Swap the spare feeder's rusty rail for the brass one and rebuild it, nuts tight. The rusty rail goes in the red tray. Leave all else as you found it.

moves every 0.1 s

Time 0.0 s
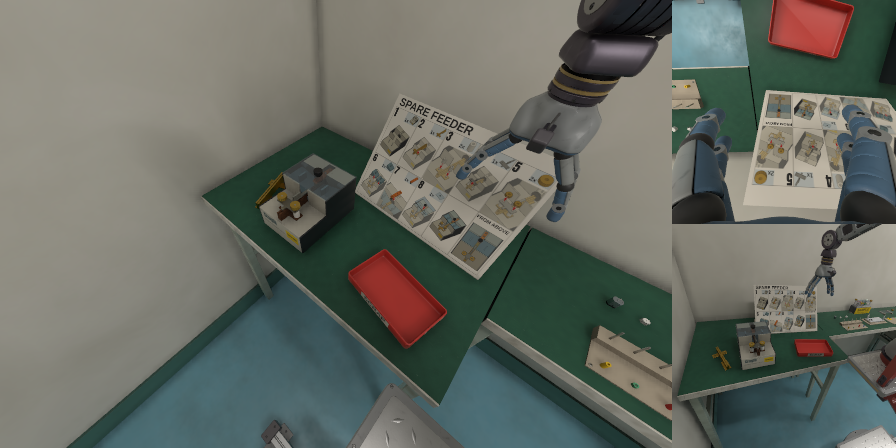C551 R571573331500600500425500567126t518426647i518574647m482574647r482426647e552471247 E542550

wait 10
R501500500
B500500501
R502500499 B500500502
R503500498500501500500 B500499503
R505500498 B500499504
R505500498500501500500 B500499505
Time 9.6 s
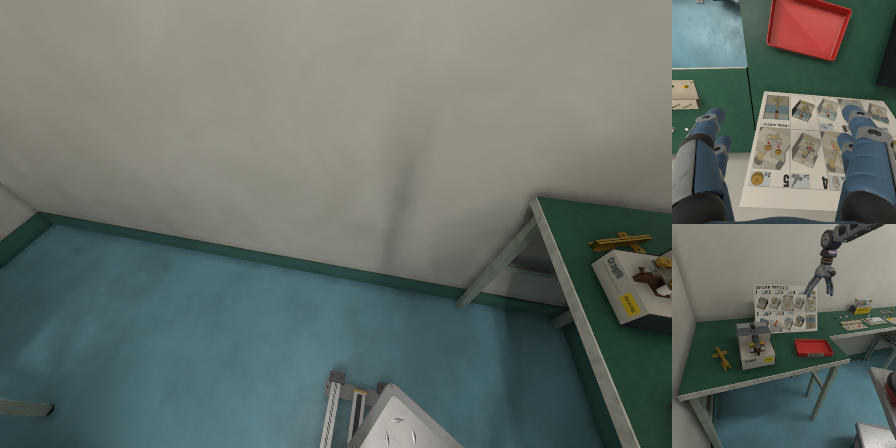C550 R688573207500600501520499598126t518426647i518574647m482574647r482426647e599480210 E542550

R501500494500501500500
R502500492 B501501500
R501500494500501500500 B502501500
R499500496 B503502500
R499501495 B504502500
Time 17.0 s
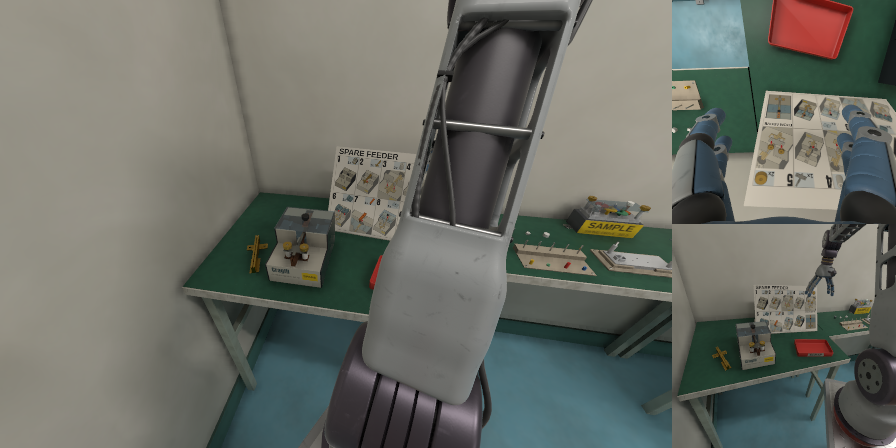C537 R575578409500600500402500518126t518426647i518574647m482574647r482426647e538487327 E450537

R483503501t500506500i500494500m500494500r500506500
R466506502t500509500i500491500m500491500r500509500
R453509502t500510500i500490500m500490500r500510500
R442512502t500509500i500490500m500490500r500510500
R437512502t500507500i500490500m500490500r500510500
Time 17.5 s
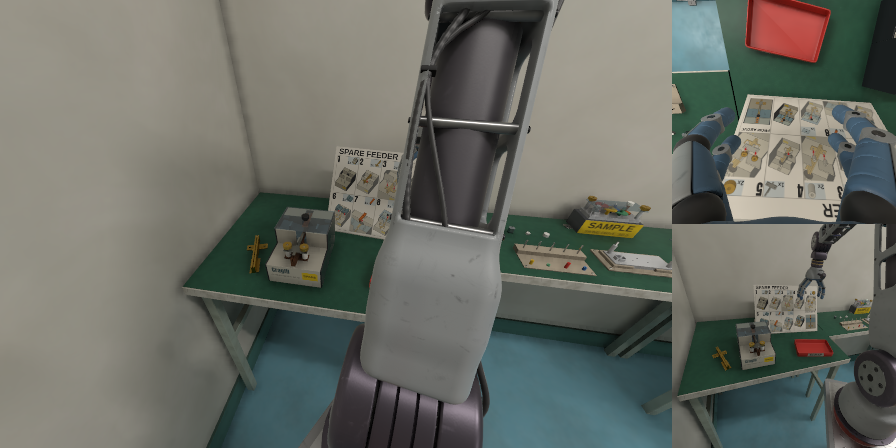C537 R556582410500600500402500518106t518439647i518561647m482561647r482439647e530484326 E450537

R433513503t500506500i500490500m500490500r500510500
R433513503t500505500i500489500m500489500r500511500
R434513503t500506500i500489500m500489500r500511500
R434512502t500507500i500496500m500496500r500504500
R434513502t500508500i500496500m500496500r500504500
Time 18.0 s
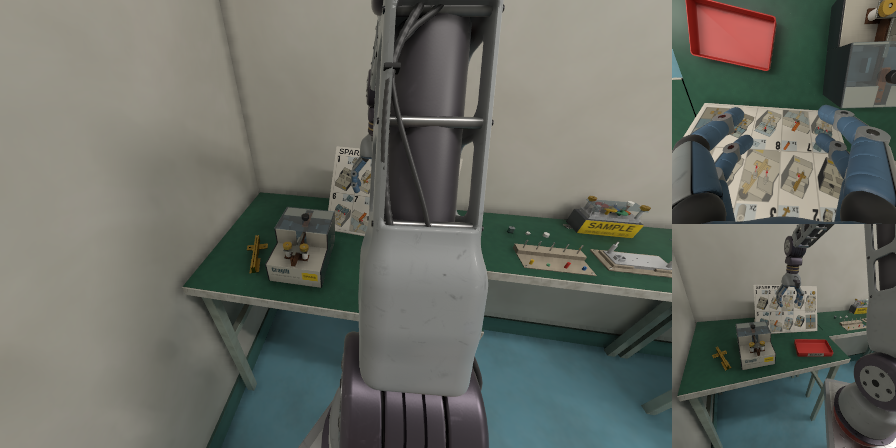C537 R522588412500600500402500518081t518449647i518546647m482546647r482454647e518484327 E450537

R434513502500499500500t500508500i500497500m500497500r500503500
R434513503t500504500i500486499m500486499r500514499
R434512503t500497500i500499500m500499500r500501500
R439511503501500501500t500499500i500501500m500501500r500499500
R446510502t500503500i500499500m500499500r500501500
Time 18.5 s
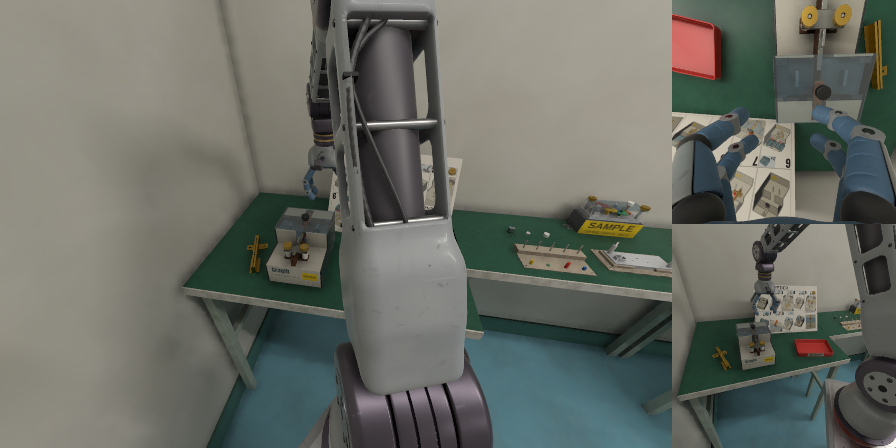C537 R489594414501600500402501517072t518453647i518541647m482541647r482459647e504487332 E450537

R460508501i500502500m500502500r500498500
R474505501t500502500
R488502501
hold
hold
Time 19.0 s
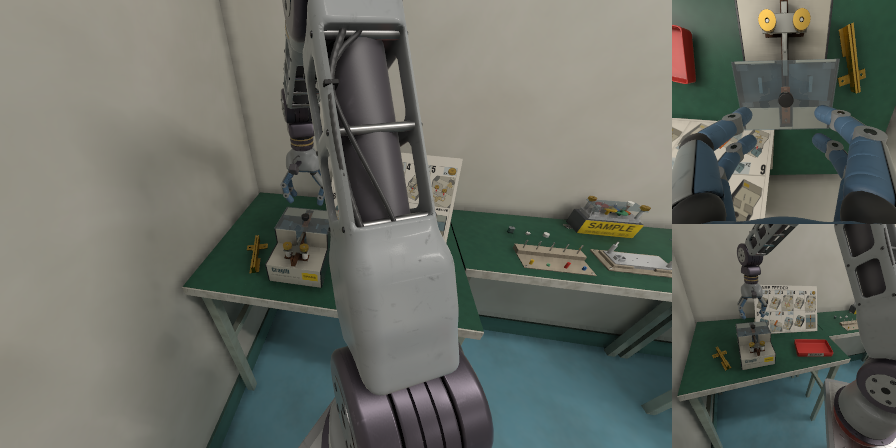C537 R477597414500600501402500517069t518457647i518542647m482542647r482458647e499489334 E450537

hold
hold
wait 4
R499507500t500503500i500497500m500497500r500503500
R498514501t500507500i500493500m500493500r500507500
R497521501t500510500i500490500m500490500r500510500
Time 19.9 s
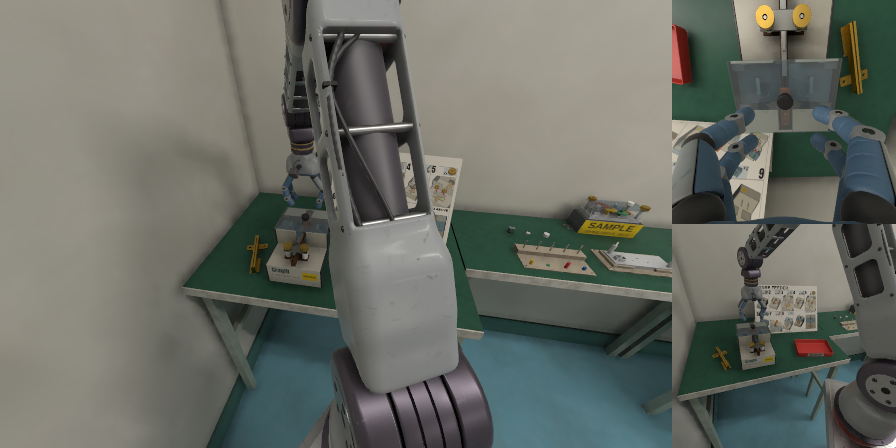C537 R476600414500600501402500517061t518462647i518538647m482538647r482462647e498490335 E450537

R498522500t500511500i500489500m500489500r500511500
R499520500t500511500i500489500m500489500r500511500
R500516500t500511500i500488500m500488500r500512500
R500514500t500511500i500488500m500488500r500512500
R500511500i500488500m500488500r500512500
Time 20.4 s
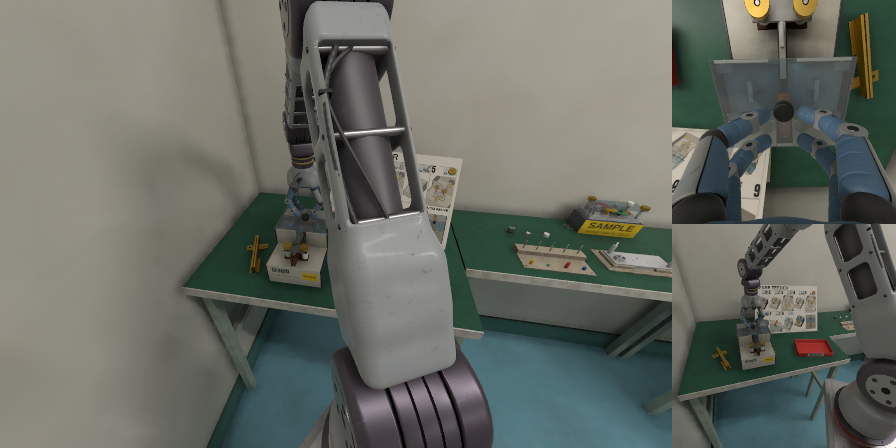C537 R476609414500600501402500517026t518479647i518521647m482521647r482479647e497493339 E450537

R500506500t500506500i500494500m500494500r500506500
Rt500503499i500497499m500497499r500503499
Rt500506498i500493497m500494497r500506497
Rt500510496i500486494m500488495r500512495
Rt500512495i500483493m500485494r500514494
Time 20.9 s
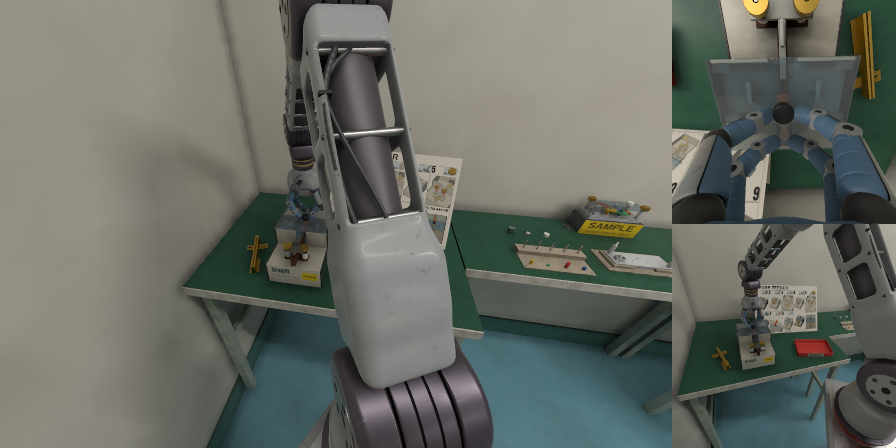C537 R476610414500600501402500517018t518483646i518517646m482509643r482491643e497493339 E450537

Rm500490496
Rt500512496i500482494m500494498r500506498
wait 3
Rt500510496i500485494m500497499r500503499
Rt500509496i500487495m500498499r500502499
Rt500508497i500488496m500499500r500501500
Ri500489496m500501500r500500501
Rm500499500r500501500
hold
hold
R500493500m500500499r500500499
R499486502t500507498i500490497
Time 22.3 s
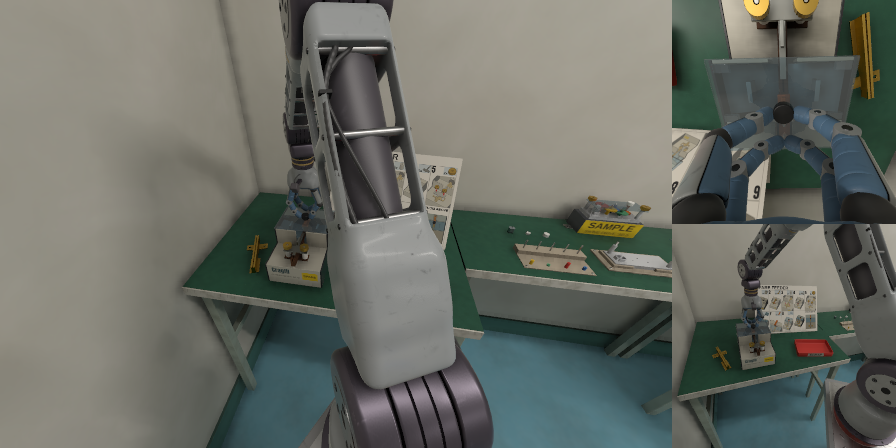C537 R476609414500600501402500517018t518483647i518517647m482507643r482493643e497493339 E450537

R495481511
R489482523t500509497i500488496m500498500r500502500
R481486540i500487495r500502499
R474492553
R471500561t500508497i500489496m500499500r500501500
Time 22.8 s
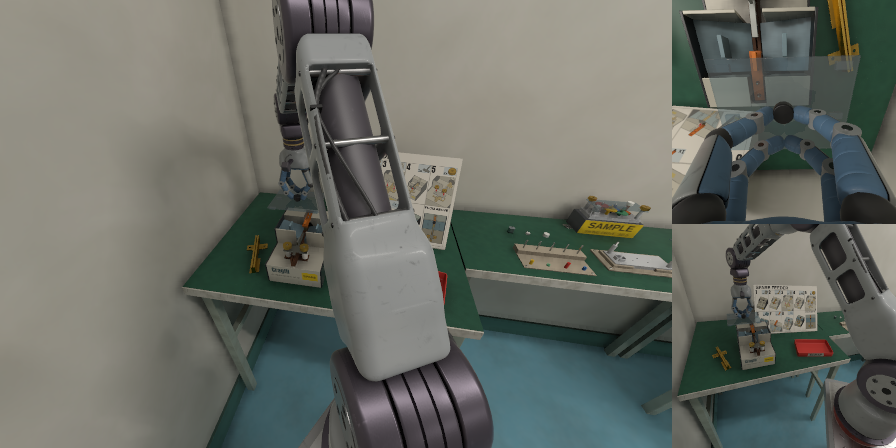C537 R467602432500600500401500517018t518483647i518517647m482507643r482493643e494500346 E450537

R471506561500500500500i500490496m500501500r500500501
R475516553t500507498i500491497r500499501
R480524541m500501500r500499500
R489535524t500506498i500492497m500501500
R495544510m500502501r500498501
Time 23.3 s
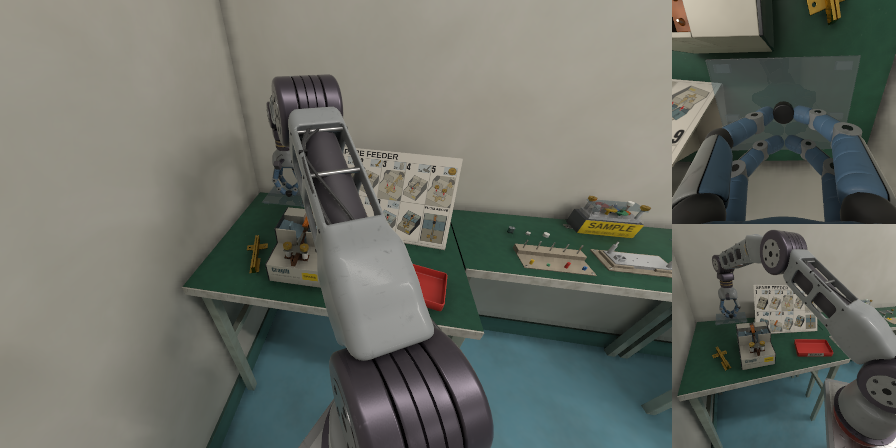C537 R458614453500600500401500517018t518483647i518517647m482508644r482492644e486527365 E450537

R499551502t500505498i500493498
R500554500t500506498
R501547500r500499500
R501534500
R500521500
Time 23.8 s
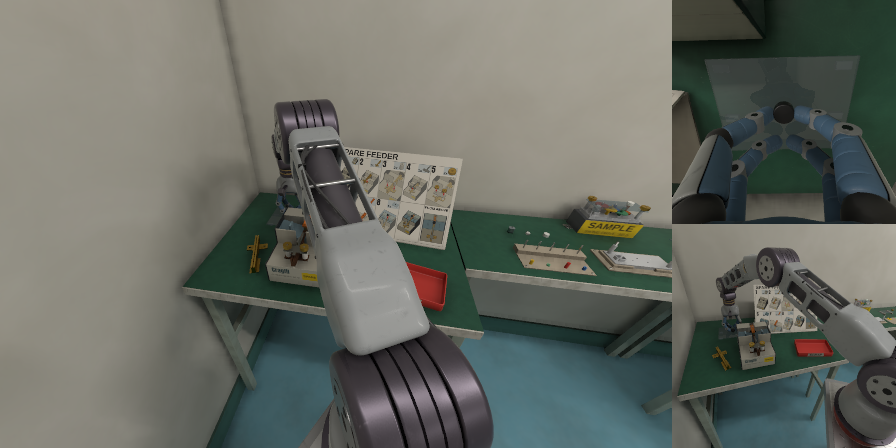C537 R458636453500600500401500517019t518483647i518518647m482510644r482490645e485537370 E450537

R500516500t500505498m500501500
R500509500
R500506500i500492497
R500503500t500506498i500490497m500499500r500501500
Rt500507497i500489496m500497499r500503499
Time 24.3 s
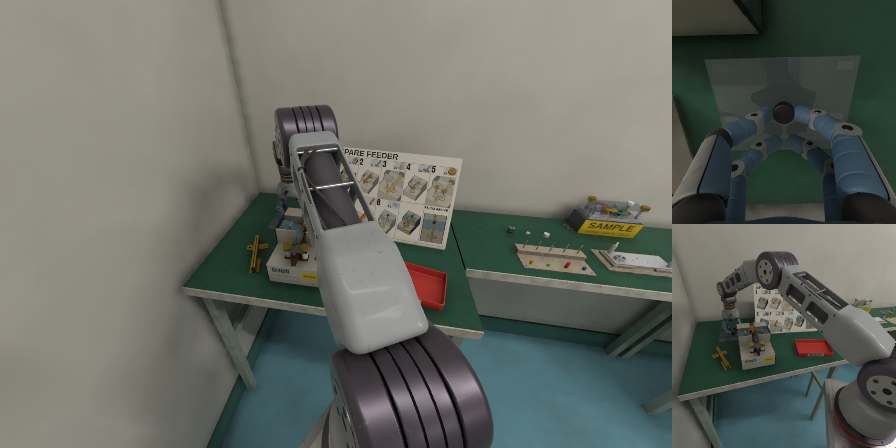C537 R458640453500600501401500517018t518483647i518517647m482510644r482490644e484539371 E450537

Rt500508497i500488496m500496498r500504498
Ri500489496r500503499
hold
Rt500508497i500488496
Rm500498500
Rr500501499
hold
Ri500489496m500499499
Rt500506498i500492497r500501500
Rt500502499i500497499m500501500
Rt500499500i500501500r500499500
hold
R500500500t500499500m500501500
Rt500499500i500501500m500502500r500498500
R500498500t500497500i500503500m500504500r500496500
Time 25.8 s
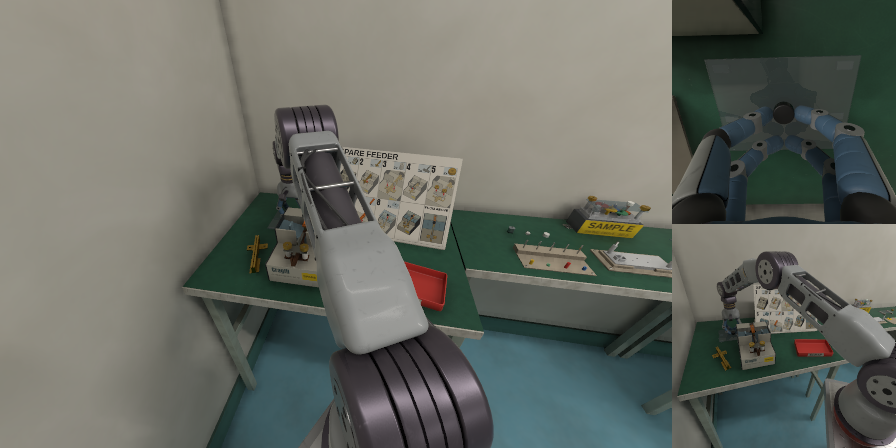C537 R458640453500600501401500517023t518481647i518520647m482509643r482491643e484540371 E450537

R500492500t500494500i500507500m500511502r500489502
R500484500i500506500m500512503r500488503
R500473499500501500500t500497500i500503500m500511503r500489503
R501463498500504500500
R503451492501518500500m500504501
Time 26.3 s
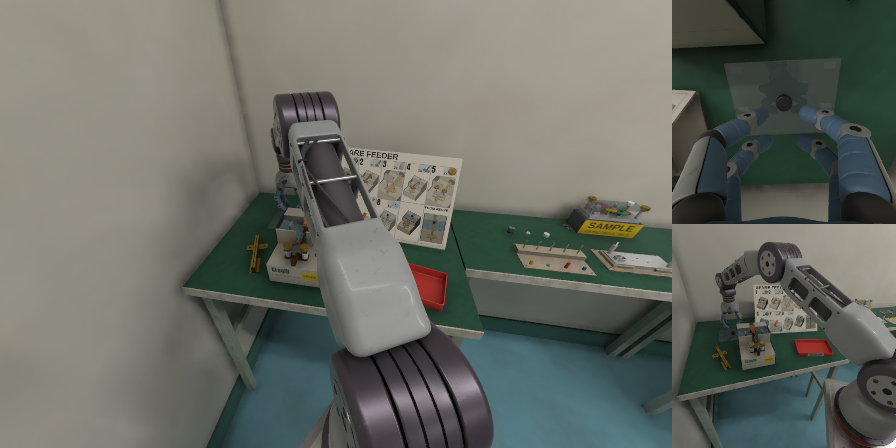C537 R458628453500600501402500522034t518475647i518525647m482522647r482477647e485534368 E450537

R505445485502534499500r500498500
R507448476502547498500
R509460472502552498500
R511473469502555497500
R512481468501555497500
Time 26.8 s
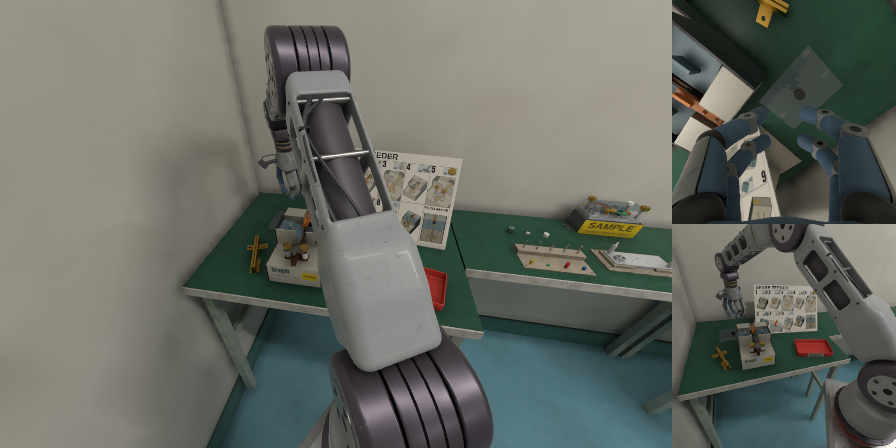C537 R462607439505600503453500588034t518475647i518525647m482524647r482476647e488512355 E450537

R511489468501555496500
R512493468500555496500
R511498468499556496500
R512501468499556496500
R511503468498556496500
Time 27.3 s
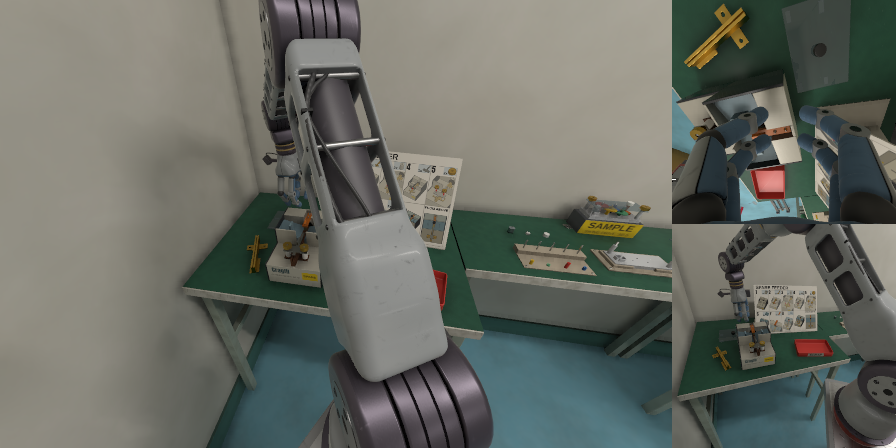C537 R468605423511599495547500588034t518475647i518525647m482524647r482476647e490501347 E450537

R511505469497555497500
R511507471497555498500
R511508473497555498500
R511508476497553498500
R508508480496548499500
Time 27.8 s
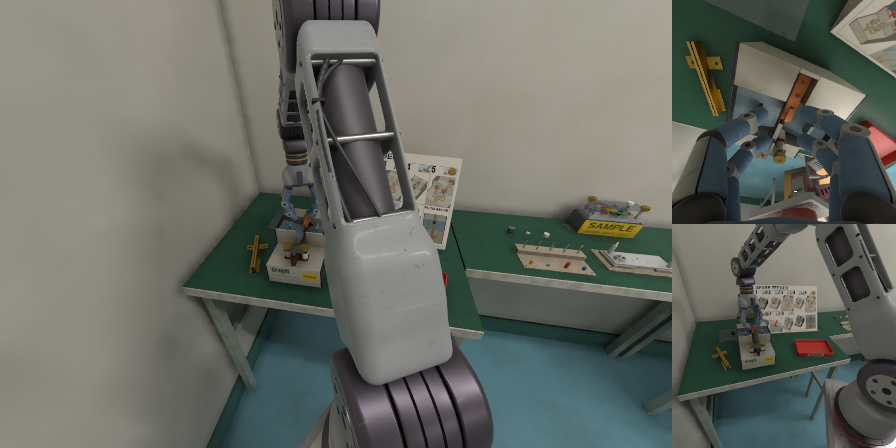C537 R473608408502598482599500513034t518475647i518525647m482524647r482476647e494497343 E450537

R505505488497537500500
R503502495498524500500
R501501498499512500500
hold
R500500500
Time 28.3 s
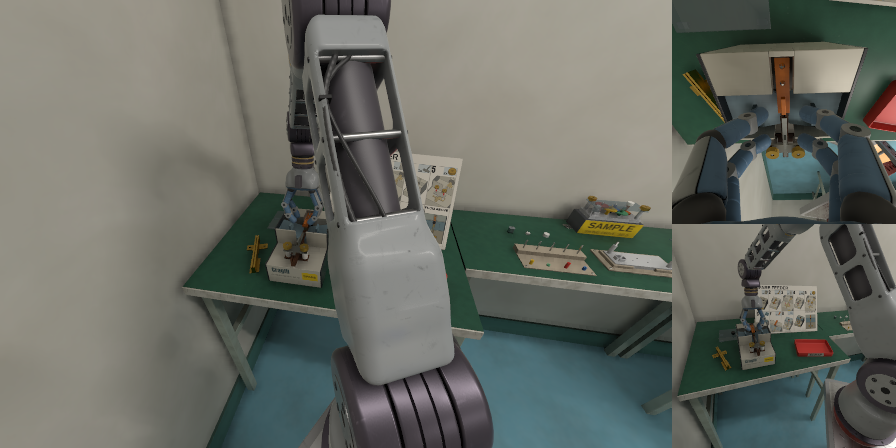C537 R474609406496598480598500482034t518475647i518525647m482524647r482476647e497496342 E450537

hold
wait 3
R500507500t500504500i500496500m500496500r500503500
R499515500t500508500i500492500m500492500r500507500
R499517500t500510500i500490500m500489500r500510500
R500513500t500506500i500489500m500494500r500511500
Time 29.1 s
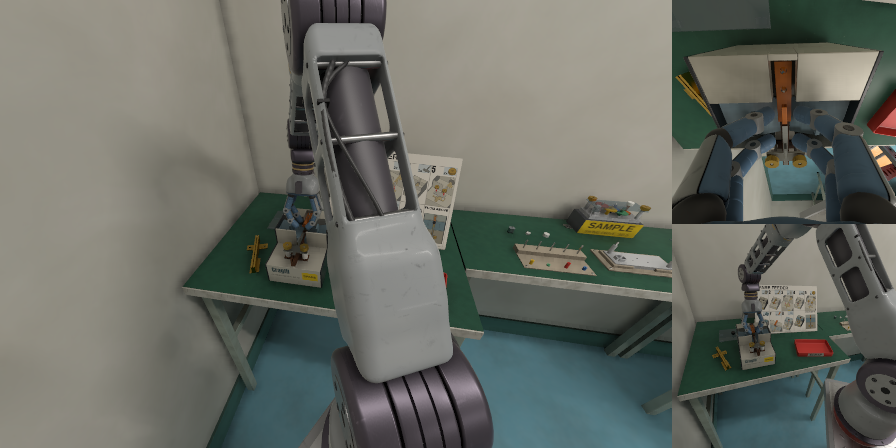C537 R474614406496598480598500482017t518484647i518517647m482516647r482483647e496498344 E450537

R500508500t500506500i500494500m500494500r500505500
R500504500t500502499i500498499m500497499r500501499
Rt500506497i500493496m500492496r500505497
Rt500509496i500486494m500487494r500512495
Rt500511495i500483493m500486494r500514494
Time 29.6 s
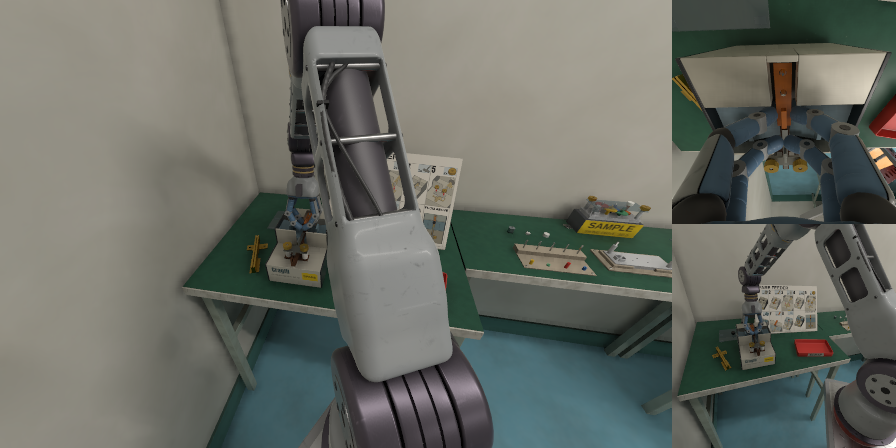C537 R474616406496598480598500482011t518487646i518514646m482505643r482493644e496498345 E450537

hold
Rt500511495
hold
Rt500511496
hold
hold
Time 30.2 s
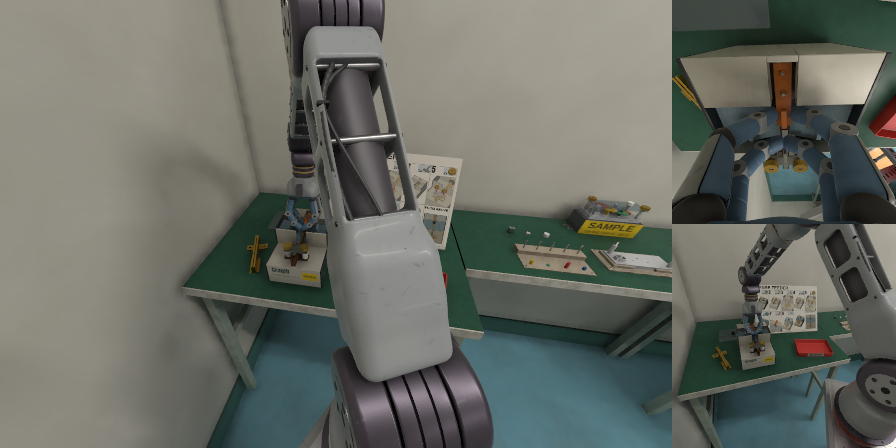C537 R474616406496598480598500482011t518487646i518514646m482505643r482493644e496498345 E450537

R500493500
R500486500
R497479499
R491477497499499500500
R474478492497499500500
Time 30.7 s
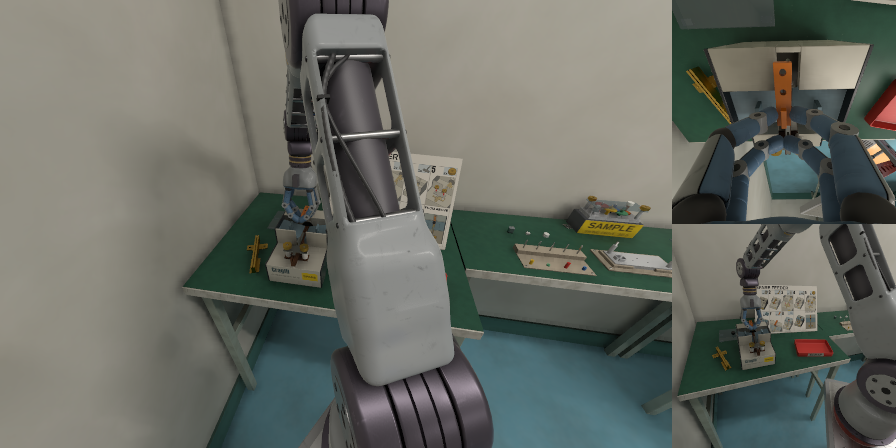C537 R472607405496598479599500483011t518487646i518514646m482505643r482493644e496495342 E450537

R457484487495500501500
R443492483493500501500
R438500482493500501500
R436509481493500501500
R438515480493501502500
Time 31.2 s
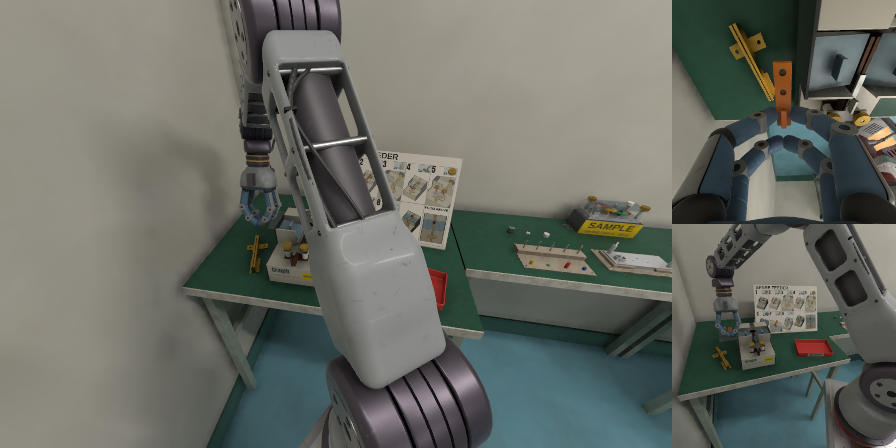C537 R442606396495595469599500483011t518487646i518514646m482505643r482493644e483499342 E450537

R441525482493501502500
R445533483494500502500
R452543486494500501500
R461550488495500501500
R474551492496501501500
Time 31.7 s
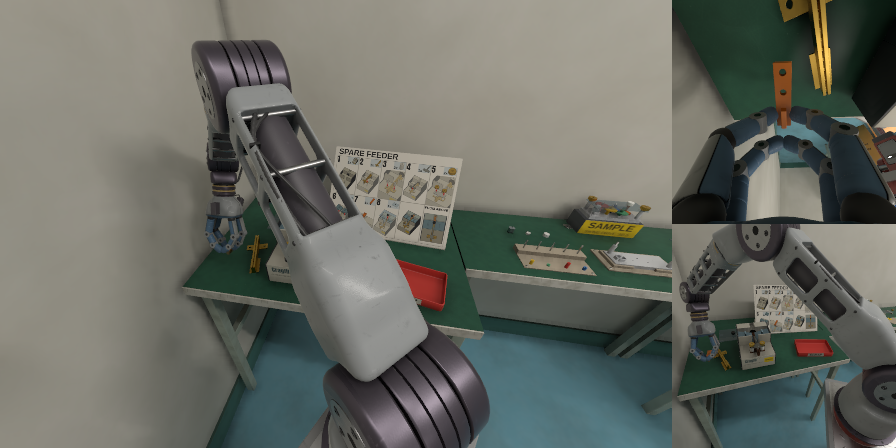C537 R417626388493591459599499483011t518487646i518514646m482505643r482493644e467515348 E450537

R486544496498501502500
R495532499
R499521500500500501500
R500511500
R500507500
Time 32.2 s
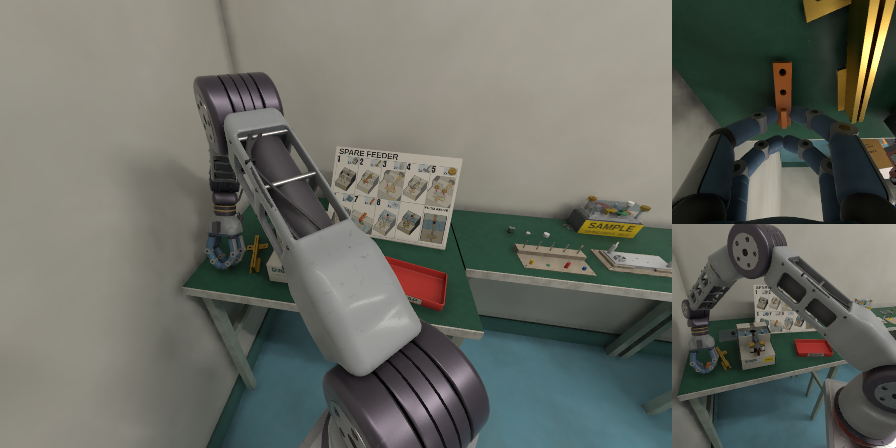C537 R415639387492590457598500482011t518487646i518514646m482505643r482493644e462525352 E450537

hold
hold
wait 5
Rt500506498i500492497m500496498r500505498
Rt500501500i500499500m500499500r500501500
Rt500499500i500501500m500501500r500499500
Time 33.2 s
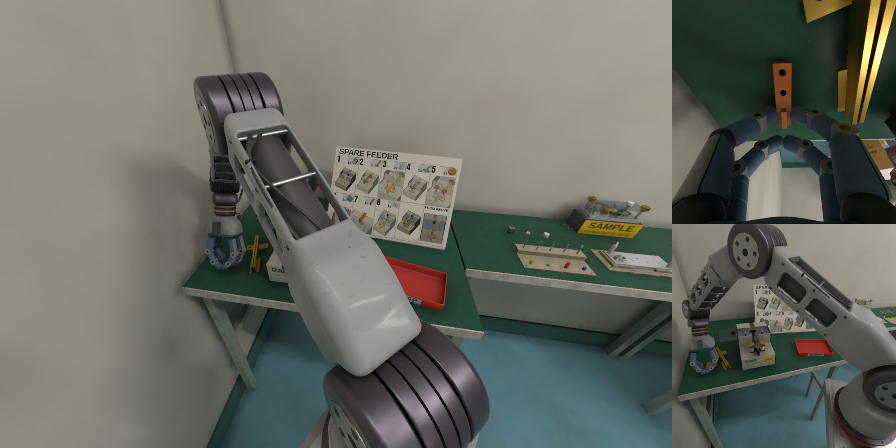C537 R415639387492590458598501482012t518486647i518514646m482505644r482493644e462525353 E450537

hold
R500500500t500499500i500501500m500501500r500499500
R500498500t500499500m500501500r500499500
R500492500t500495500i500504500m500505500r500495500
R500484500i500504500m500509502r500493502
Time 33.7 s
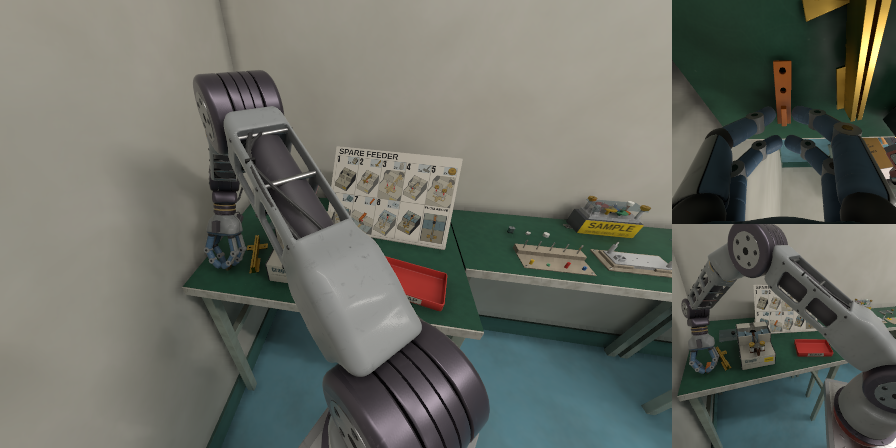C537 R415637387492590458598501482019t518482647i518518647m482509644r482489644e462524352 E450537

R501476500t500497500m500510502r500492502
R504470501i500501500m500508502r500494502
R515459505r500496501
R529452510m500503501
R545452515
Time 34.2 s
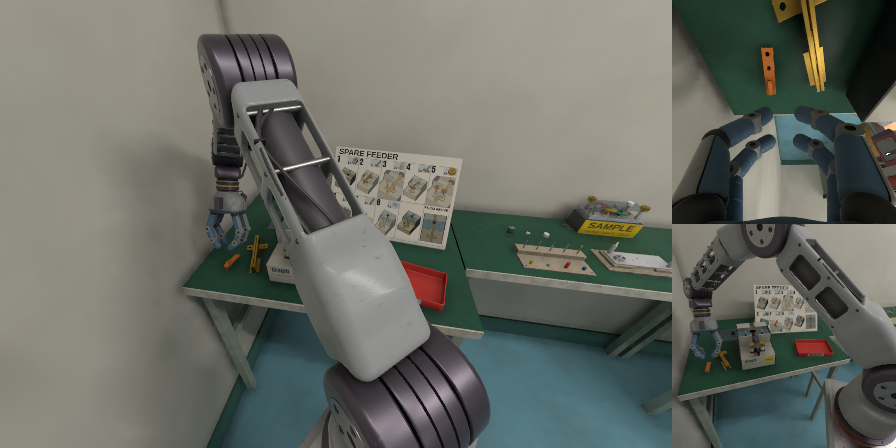C537 R423618390492590458598501482023t518480647i518520647m482519646r482482646e469514348 E450537

R555459519r500499500
R563467521499499500500
R565475521
R564486521499500499500
R557496519499500499500
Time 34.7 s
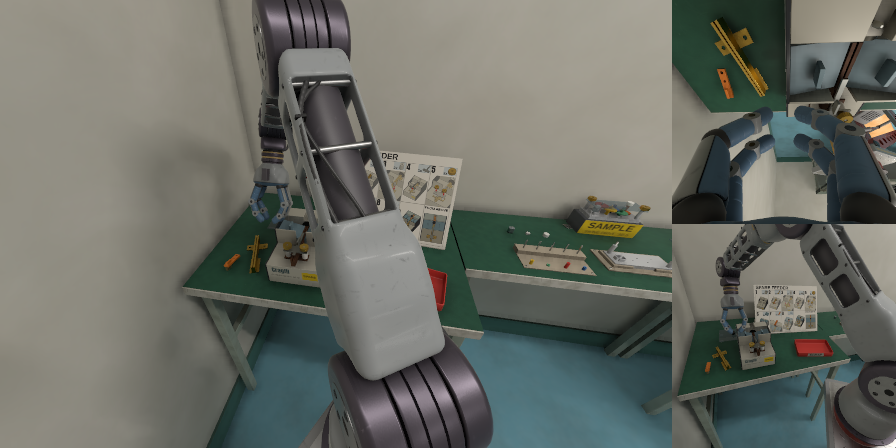C537 R455605400492590457598501482023t518480647i518520647m482519646r482481646e487504348 E450537

R540507514
R521512507
R507511502
hold
hold
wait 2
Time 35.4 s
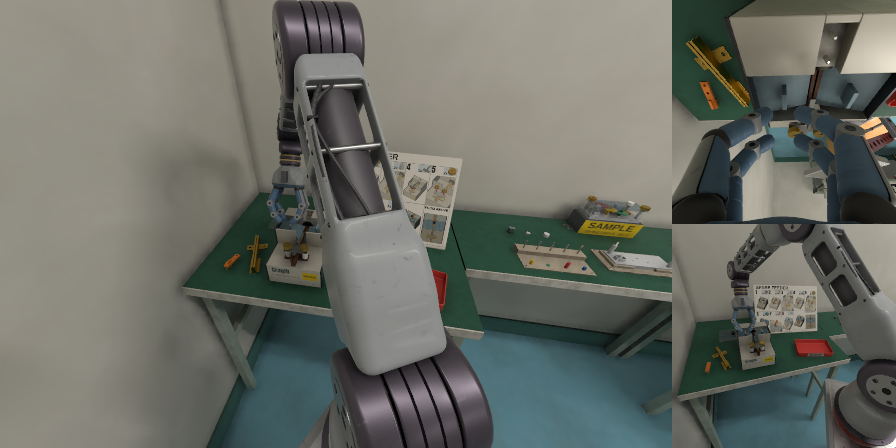C537 R463608403492590457598500483023t518480647i518520647m482519646r482481646e492506352 E450537

R500500500499500500500
hold
hold
hold
hold
R501505501t500504500i500497500m500497500r500503500
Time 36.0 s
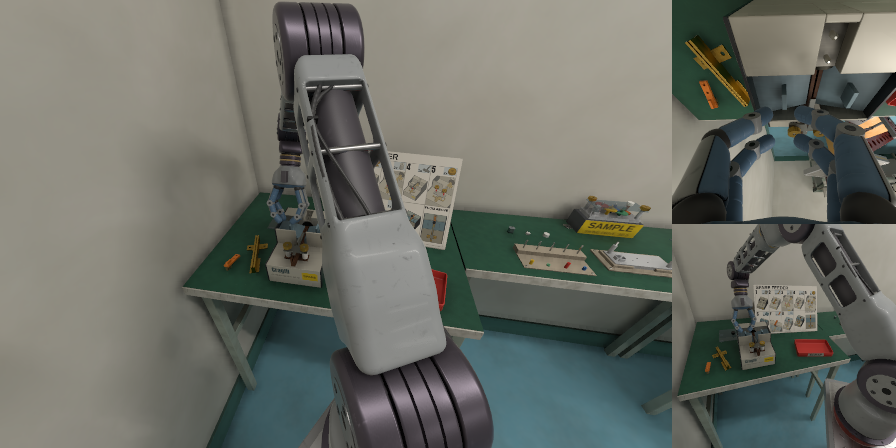C537 R463609403492589456598500483023t518481647i518520647m482519646r482481646e492506352 E450537

R501511501t500505500i500495500m500495500r500505500
R501513501t500505500i500495500
R500511500t500505500i500495500m500495500r500505500
R500507500t500505500i500495500m500495500r500505500
Rt500505500i500495500m500495500r500505500
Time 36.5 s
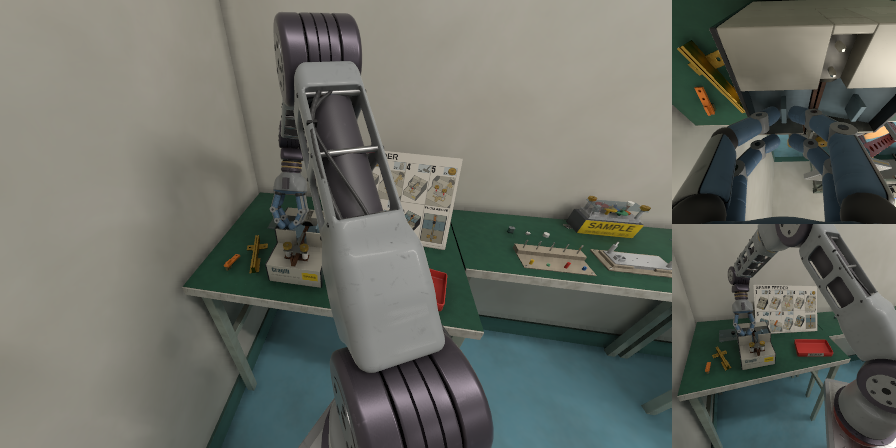C537 R463614403492589456598500483007t518489647i518512647m482512647r482488647e491508354 E450537

Rt500505500i500495500m500495500r500505500
Rt500505500i500495500m500495500r500505500
Rt500500499i500499500m500495500r500505500
Rt500504498i500495497m500497498r500503498
Rt500510495i500485493m500488494r500512494
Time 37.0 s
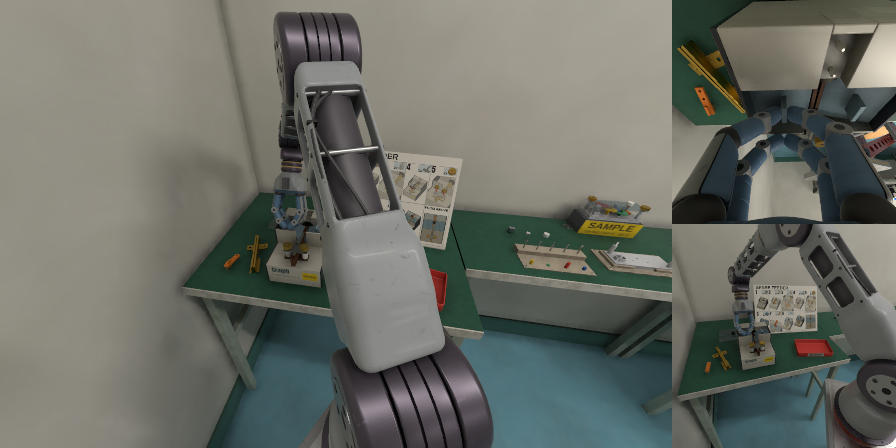C537 R463613403492589456598500483002t518491647i518510647m482507646r482493646e491508354 E450537

Rt500517492i500477488m500480488r500520488
Rt500518491i500475487m500478488r500522488
hold
hold
R500493500
R500486500
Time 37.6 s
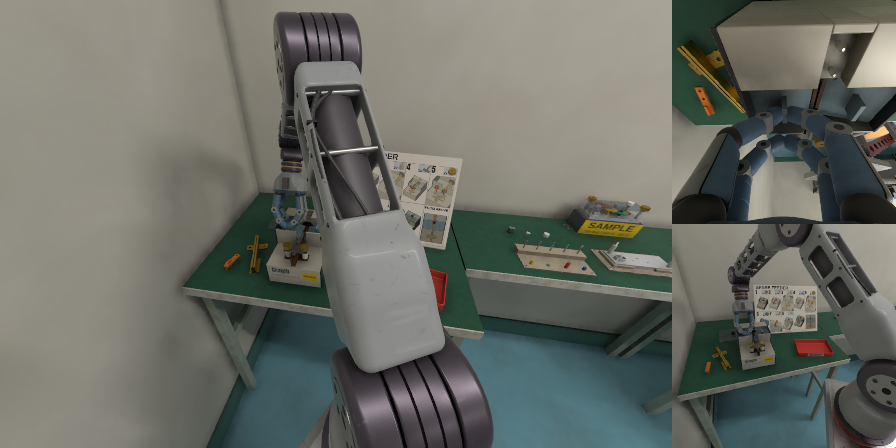C537 R463613403492589456598500483000t518493646i518509646m482505645r482495645e492508354 E450537

R500479500
R500477501
R500474500
R501474501
R506472500
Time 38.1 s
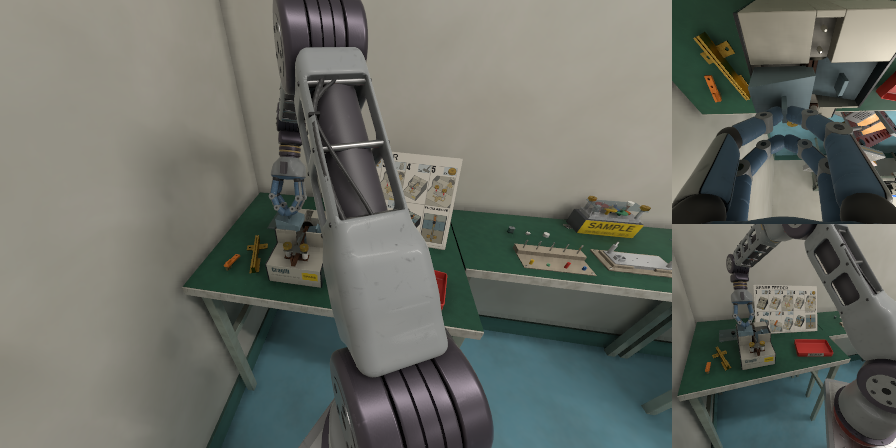C537 R463601403492589456598500483000t518493646i518509646m482505645r482495645e493503350 E450537

R513470500
R529467498
R545467498
R559474497
R564488497
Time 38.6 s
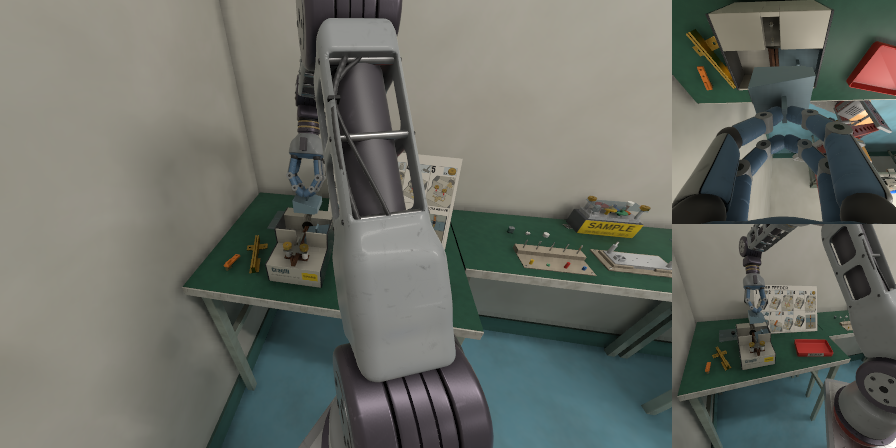C537 R481585403492590456598500482000t518493646i518509646m482505645r482495645e502496343 E450537

R562508496
R556527496
R545545497
R534556498
R522564499
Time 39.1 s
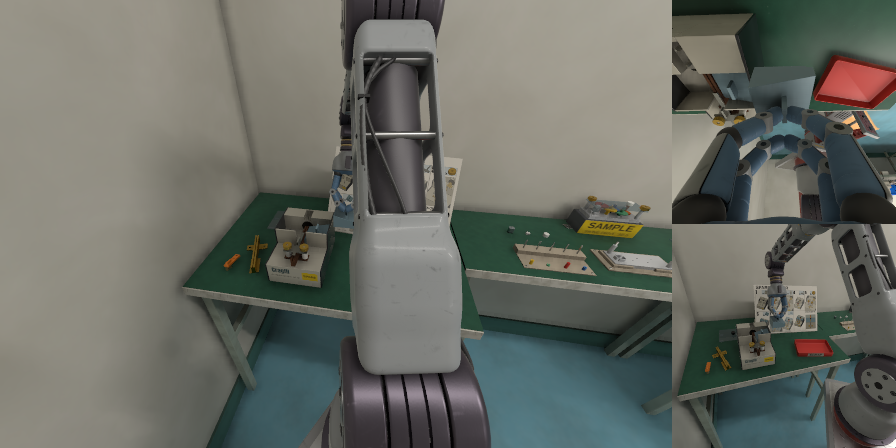C537 R507601401492589456598500482000t518493646i518509646m482505645r482495645e514498347 E450537

R514565499
R507559499
R503548499
R501534500
R501523500
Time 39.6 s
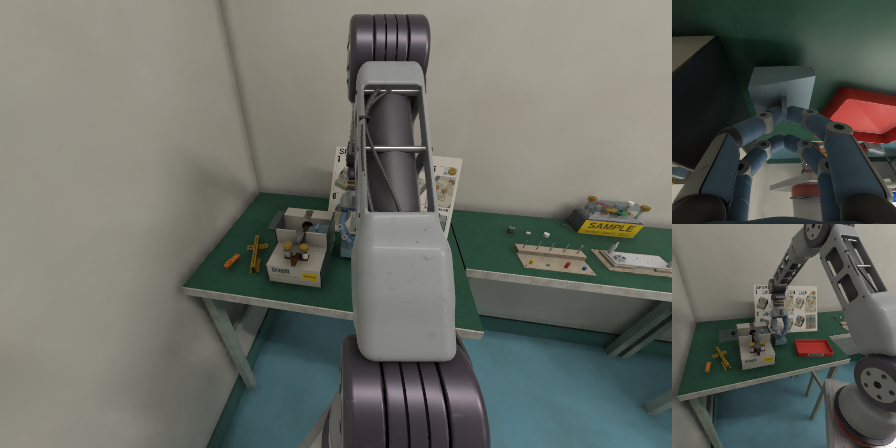C537 R511628400492589455598500483000t518493646i518509646m482505645r482495645e515509358 E450537

R500513500
R500507500501500500500
hold
hold
hold
R500500500
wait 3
Rt500509496i500487494m500489495r500511495
Rt499500500i500499500m500499500r500501500
Rt500499500i500501500m500501500r500499500
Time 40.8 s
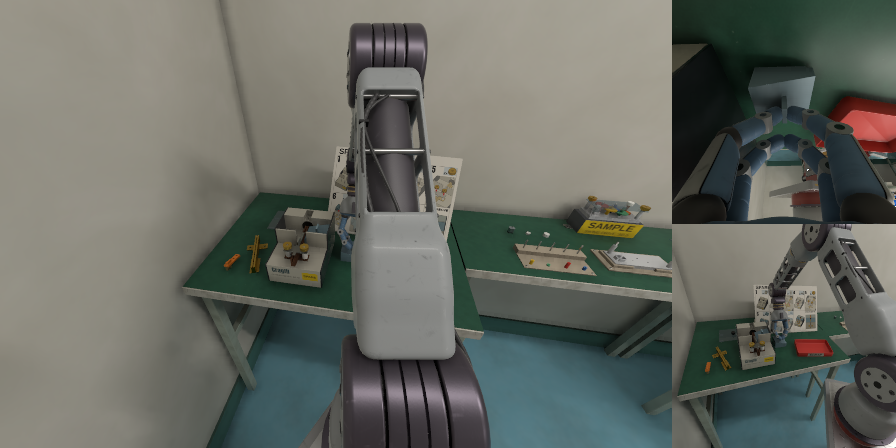C537 R511632401492590456598500483003t518491647i518511647m482507646r482493646e515511359 E450537

hold
Rt500500499i500500499m500500499r500500499
Rt500499499i500501499m500501499r500499499
R500500500501500500500t500495500i500505500m500504500r500496500
R500498500t500490500i500509500m500509501r500491501
R500492500m500510501r500490501
R500487500i500504500m500508501r500492501
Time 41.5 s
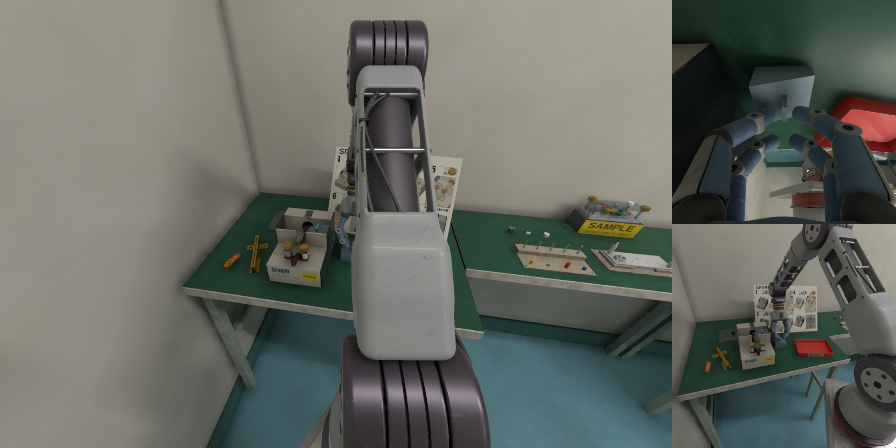C537 R511631400492590457598500483020t518482646i518518646m482515646r482485646e516510358 E450537

R499478500
R497470500
R490458500
R481452500m500501500r500499500
R467455499499500500500
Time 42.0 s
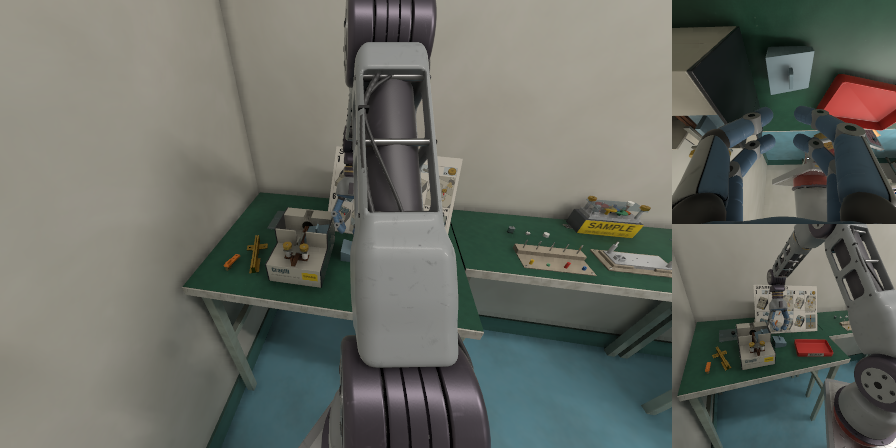C537 R507613400492590457598500483023t518481646i518519646m482519647r482481646e513501351 E450537

R456466499
R449484498
R452499498499500500500
R466511499
R483513500499500501500
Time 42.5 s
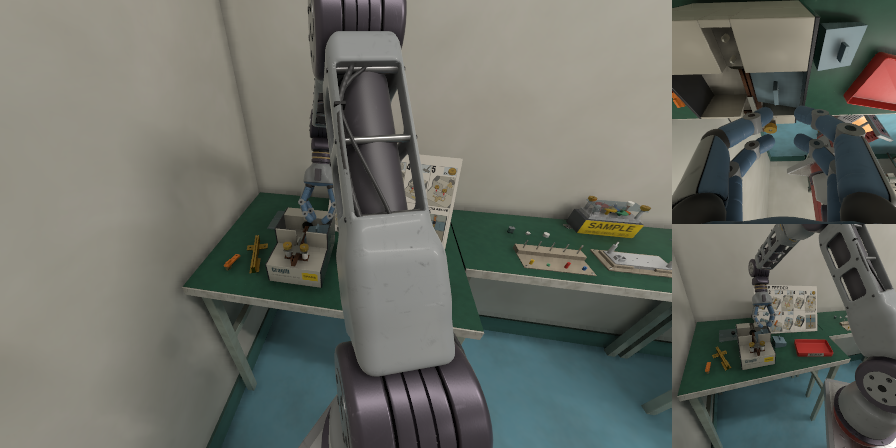C537 R486605400493590456599500483023t518481646i518519646m482519647r482481646e503500348 E450537

R495509500
hold
hold
hold
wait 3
R500506500500501500500t500503500i500497500m500497500r500503500
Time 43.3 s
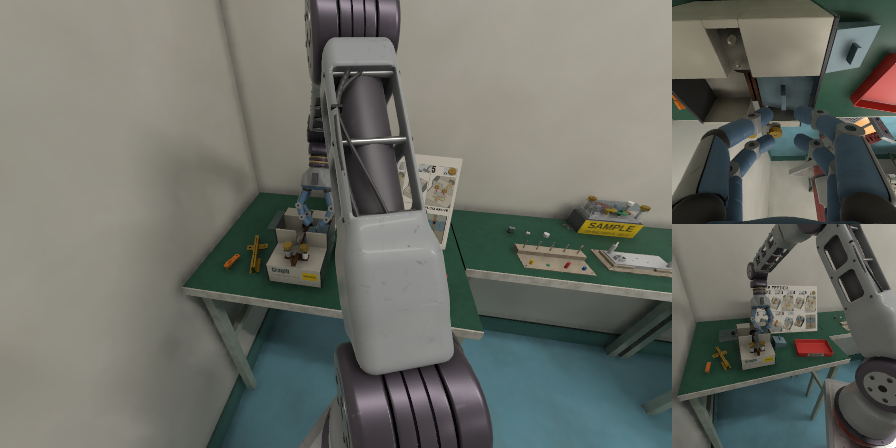C537 R484608400492589456598500483023t518481646i518519646m482519647r482481646e502501349 E450537

R500511499t500504500i500496500m500495500r500505500
R500513499t500504500i500496500
R500510500t500504500i500496500m500495500r500505500
R500507501t500504500i500496500m500495500r500505500
R500503500t500504500i500496500m500495500r500505500
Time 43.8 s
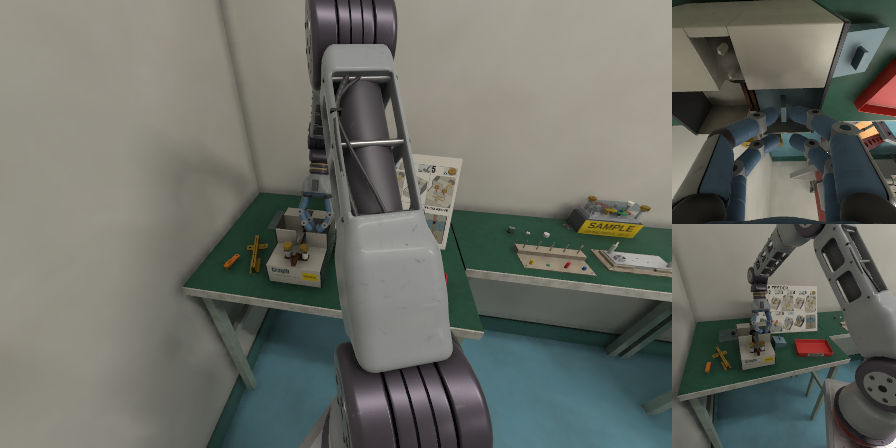C537 R484613400492589456598500482011t518487646i518514646m482513647r482487647e502503351 E450537

Rt500504500i500495500m500495500r500505500
Rt500504500i500495500m500495500r500505500
Rt500504500i500495500m500495500r500505500
Rt500500499i500499499m500499499r500501499
Rt500506497i500490495m500491495r500509495
